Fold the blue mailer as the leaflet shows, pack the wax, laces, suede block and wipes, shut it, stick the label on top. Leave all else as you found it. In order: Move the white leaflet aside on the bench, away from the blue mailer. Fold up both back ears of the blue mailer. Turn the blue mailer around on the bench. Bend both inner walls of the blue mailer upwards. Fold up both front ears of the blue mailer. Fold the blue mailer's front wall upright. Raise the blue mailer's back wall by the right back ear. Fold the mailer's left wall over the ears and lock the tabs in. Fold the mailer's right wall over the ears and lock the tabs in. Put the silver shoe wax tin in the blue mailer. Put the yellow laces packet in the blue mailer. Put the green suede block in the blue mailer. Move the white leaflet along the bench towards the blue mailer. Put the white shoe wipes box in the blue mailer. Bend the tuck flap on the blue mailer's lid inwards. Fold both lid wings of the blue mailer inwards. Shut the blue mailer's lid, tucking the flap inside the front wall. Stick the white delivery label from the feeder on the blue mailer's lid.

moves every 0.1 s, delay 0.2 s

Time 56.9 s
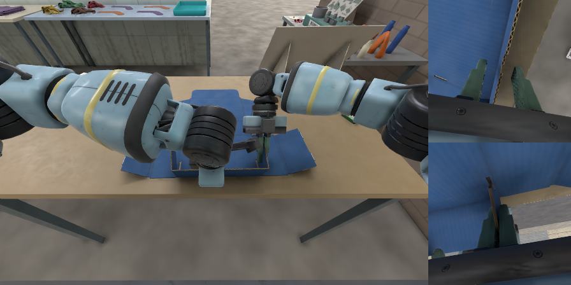C549 R535598319500576435600500499002e584541297 L498598310500595531499531405036e423530299 E500549

hold
hold
hold
hold
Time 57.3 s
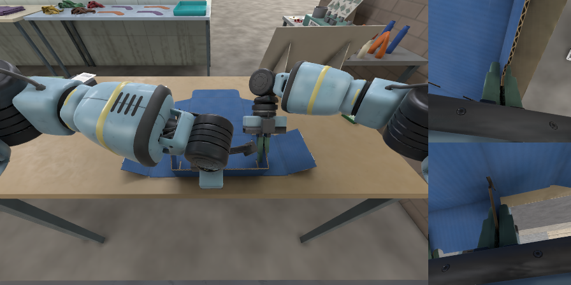C549 R535598319500576435600500500002e585541297 L498602311500595530500530405003e423533299 E500549

hold
R500500500500500500500
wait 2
L501500500
R500500500500500500500
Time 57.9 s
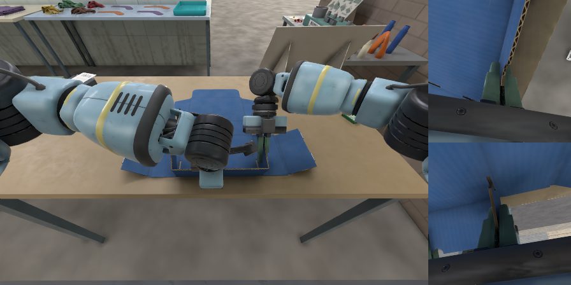C549 R535598318500576436600500500002e585541297 L498602311500595530500530405003e423533299 E500549

hold
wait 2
R500500500499500500524
hold
hold
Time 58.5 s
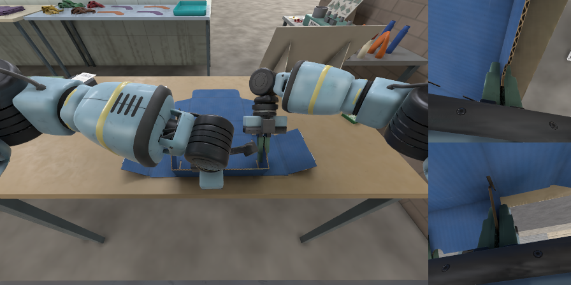C549 R535598318500577436600500500002e585541297 L498602311500595530500530405003e423533299 E500549

hold
R500499501500500500504
R500492505
R500484511502500500510
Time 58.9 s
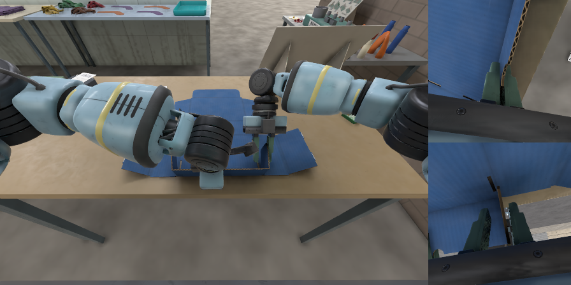C549 R535598318500576435600500500026e585541297 L498602311501595531500531405003e423533299 E500549

R500474517506500500500
R501468521509497501540
R502473525514488504540 L500500502492500500500
R503483527519477508540e500479498 L500500504483500500500
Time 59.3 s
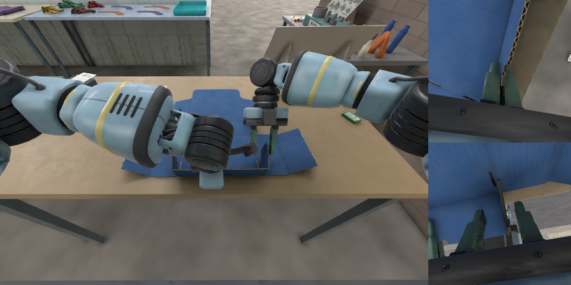C549 R535592323500579438600500500040e583538297 L498602311501595531500531405003e423533299 E500549

R503489528521471509531 L500502505479500501500
R504491529520471509500 L500504505481500501500
R503492529520471509500 L500505503487500500500
R502491528520470509500 L499508501493500501500
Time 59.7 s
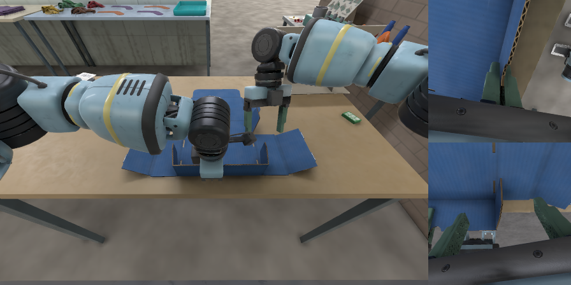C549 R536583334506592461595506529098e583529296 L498602313501599512500512401003e422535299 E500549

R501492528519469508500e515494494 L499509500
R500496528517468507500e512495495
R500502528513467503500
R500507527510465499500
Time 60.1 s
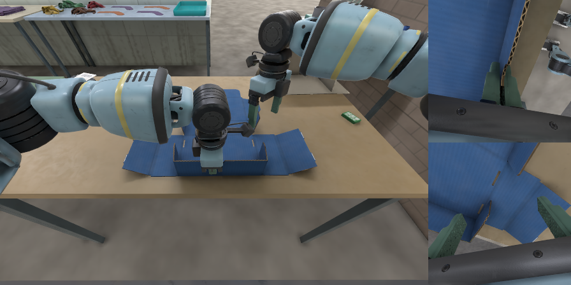C549 R537579346504600492572503569100e588527295 L498602314501600501500501400003e423538300 E500549

R499508526508465498500
R499509524507467497500
R499508520506474497500
R500506515505482498500
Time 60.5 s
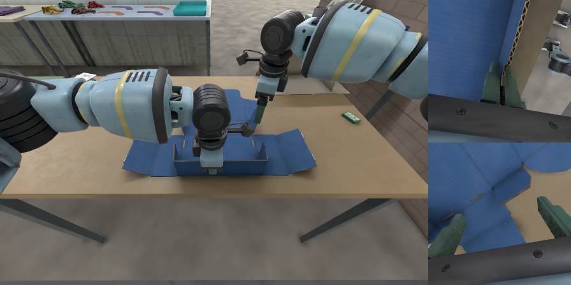C549 R537581357501600509530491595100e588528295 L498602314501600500500500400003e423538300 E500549

R500503508503490500500
hold
R500500501
hold
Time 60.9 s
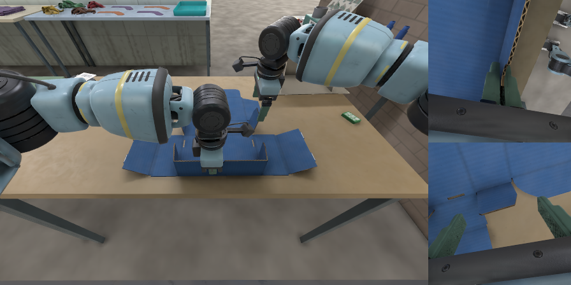C549 R537583363500599516501484599100e587530296 L498602314501600500500500400003e423538300 E500549

hold
hold
R500501502
hold
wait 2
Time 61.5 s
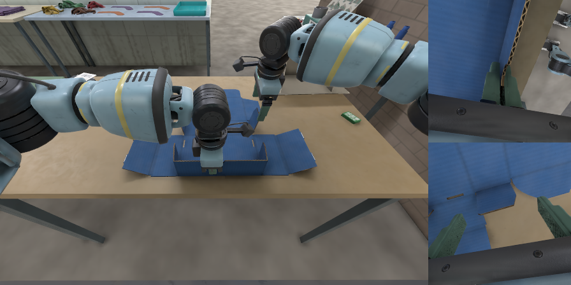C549 R537583364500599516501484599100e587530296 L498602314501600500500500400003e423538300 E500549

R500515501496500500500e492505504
R500530500492500500500e486511506
R500539500489500499500
R500537499489500500500
R500523493492500500500
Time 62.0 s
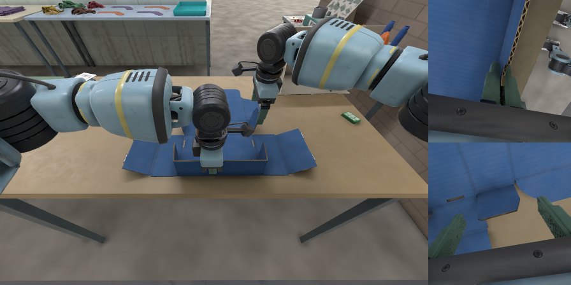C549 R536590364500599510501490599100e584533297 L498602314501600501500501400003e423538300 E500549

R500504489496500500496
R500491490498500500500
R500486493498500500494
R500483493497500500500
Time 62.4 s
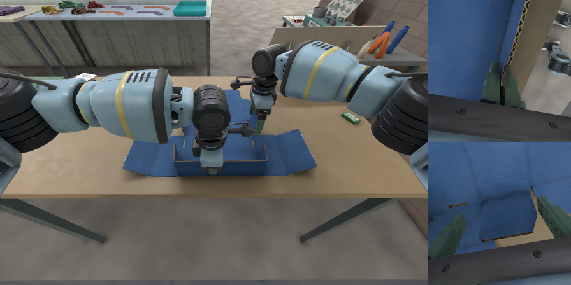C549 R536599361500600499501501600096e580539298 L498602314501600500500500400003e423538300 E500549

R500482491497500500493
R500483486496500500500
R499485482496500500494
R500488478495500500500
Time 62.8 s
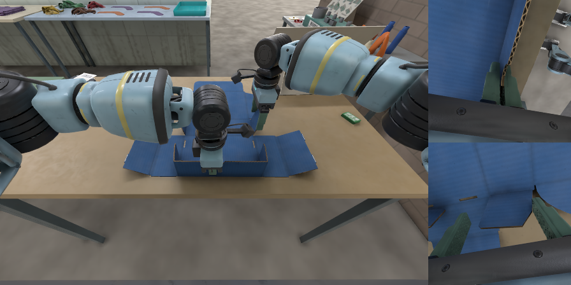C549 R536592358500600497501503600086e582535298 L498602314501600500499500400003e423538300 E500549

R500491475494500500500e512492496
R500495473493500500500e513494495
R500499471494500500500e513496496
R500504471494500500500
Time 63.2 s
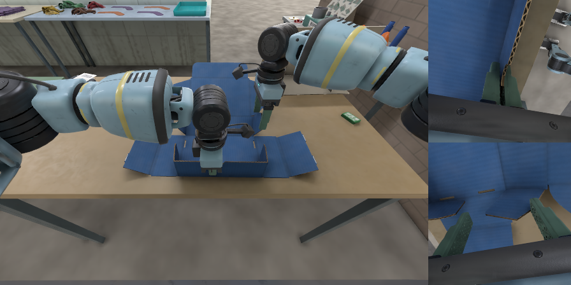C549 R536585350500600492501508600081e587532296 L498602313501600499498499400003e423538300 E500549

R500509473495500500500
R500512477
R501514481
R500514487502500500500
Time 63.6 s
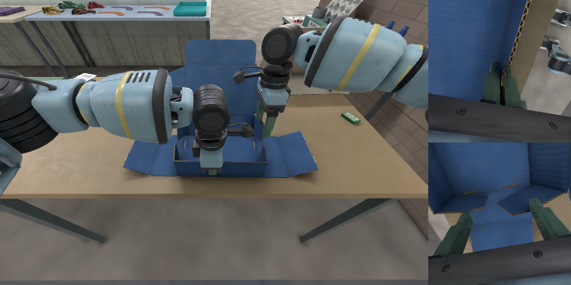C549 R536584339500599488501512599080e593530294 L498602314501600500498500400003e423538300 E500549

R499514493507500500500
R497514497510500500500
R496513499510500500500
R495513500506500501500
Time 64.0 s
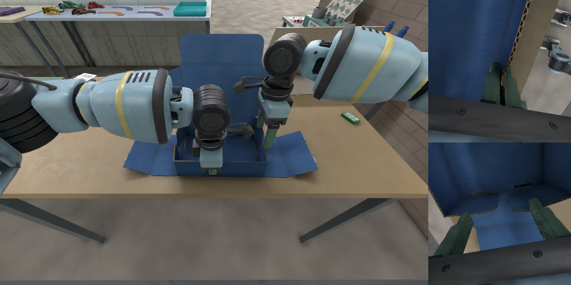C549 R536587333500600494501506600079e598531292 L498602314501600500498500400003e423538300 E500549

R494513501
R492515502
R492517502
hold
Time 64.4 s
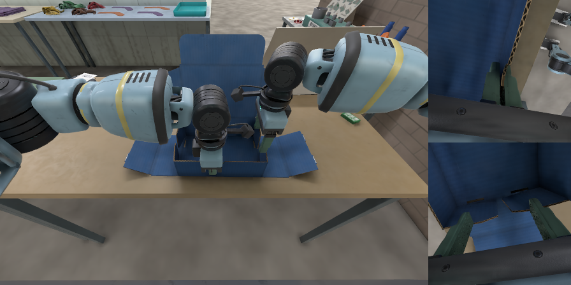C549 R533589333500600507501493600079e601531291 L498602314501600500498500400003e423538301 E500549

R501516503
hold
R503515503496500499500
Re497503502
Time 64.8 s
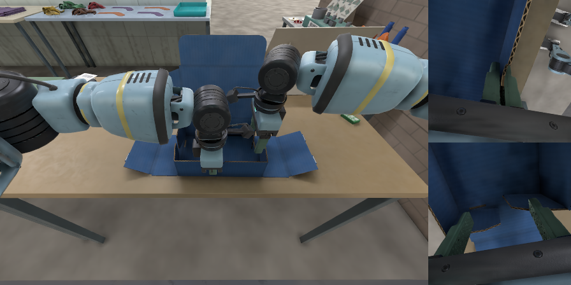C549 R531589333500600508501492600078e599532292 L498602314501600501498501400003e423538301 E500549

hold
hold
R506512502493507500500
R508510500490513501500
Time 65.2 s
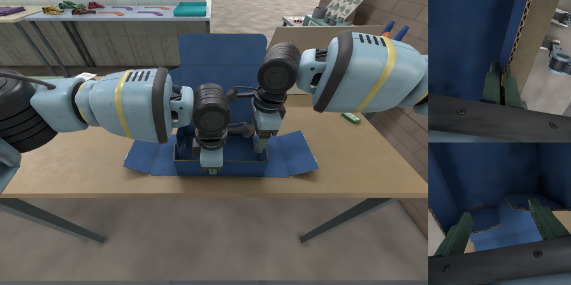C549 R531588332500600508501492600078e599530292 L499601314501600501498501400003e423538301 E500549

R510508500486512501500
R510506500483506501500
R510507500487495501500
R510509499493486500500
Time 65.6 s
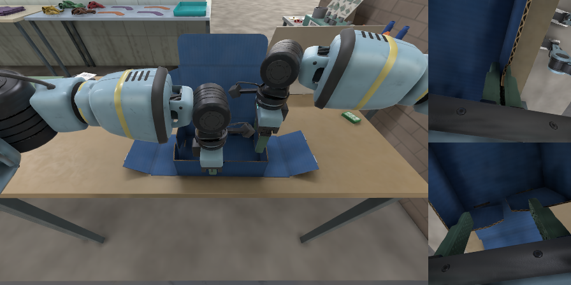C549 R532588331499600499513501599078e599530292 L498601314501600500498500400003e423538300 E500549

R509511500499485500500
R505512501503487500500e506501497 L500509502
R502514501507492500500
R500515502509496501500
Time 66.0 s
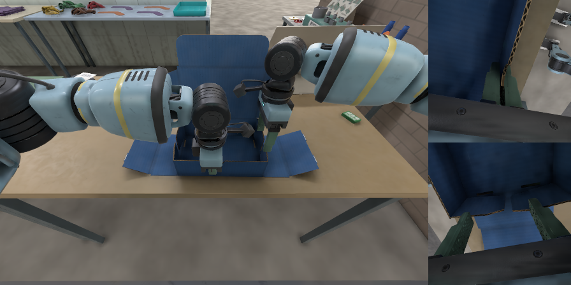C549 R536587330500600491499509600078e599532291 L498601314501600500498500400003e423538300 E500549

R498514501505500501500
R496513500502502500500
R496514500
hold
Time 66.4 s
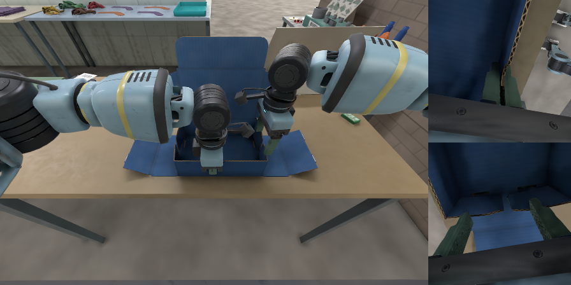C549 R536589331500600502493498600080e602532290 L498602314501600499499499400003e423538300 E500549

hold
L500505500500500501521
L501498499500501501500
L502481500
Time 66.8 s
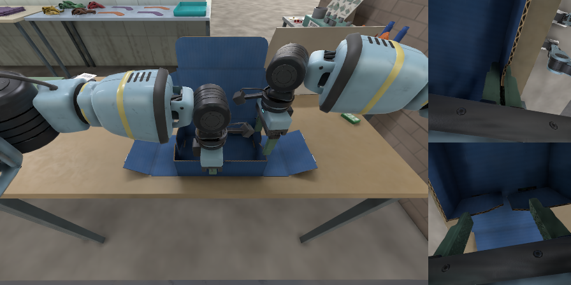C549 R535589331500600502494498600079e601532290 L498602314501600500499500400003e423538300 E500549

L501464501
L499457502501499500500e497473497
L494457504500496500476
L476468511499485500500
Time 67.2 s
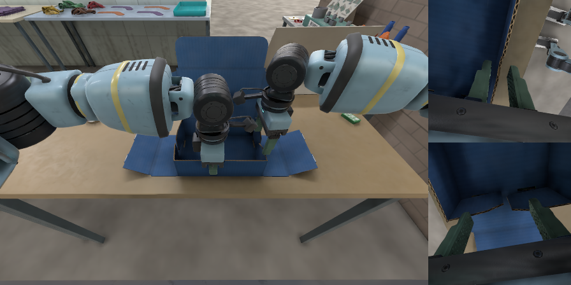C549 R535589331500600503493498600078e601532290 L499595313500600500498500400024e423534300 E500549

L457482520499472499500
L446494524499465499500
L444499525498463499500e457498484
L444502526498462499500
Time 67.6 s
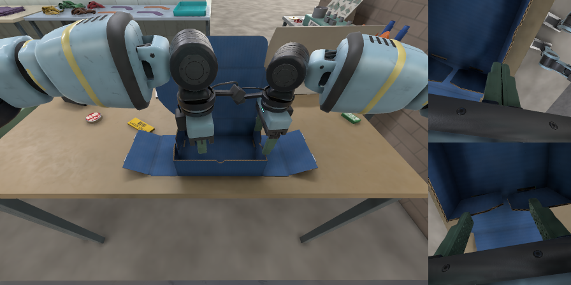C549 R535589331500600503494497600078e601531290 L489580318501600500520499402000e414527297 E500549

L444502526498462499500
L443504525498462499500
L443505523498463499500e470504482
L444513518499465499500e469505479
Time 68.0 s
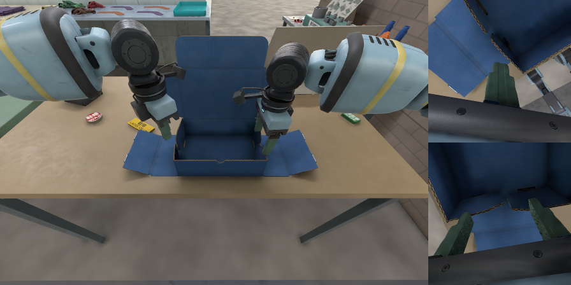C549 R535589331500600503494497600078e601531290 L465580328504600499569496428000e397527290 E500549

L446521512499467499500
L451528506499471499500
L460531503499476499500
L475532501499485500500
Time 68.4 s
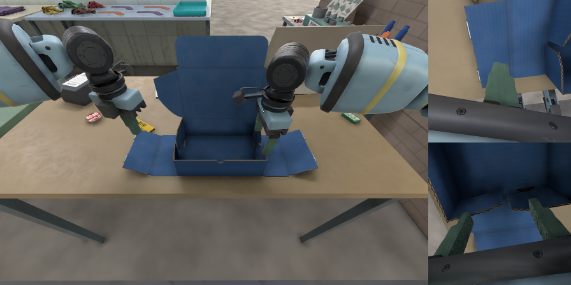C549 R535589331500600503494497600078e601531290 L441585335506600499596494473000e383530281 E500549

L488531501500493500500
L497530502500497500500e500509501
L500528501
L507516501500500499500
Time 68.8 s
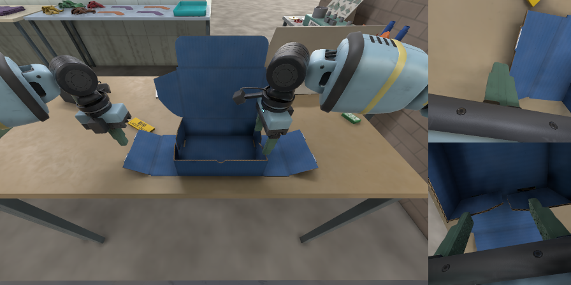C549 R535589331500600503494497600078e602531290 L429598336507600500600493497000e377537276 E500549

L512504501500501498500
L512496501500501493500
L509492501500500488500
L512491501500500486500
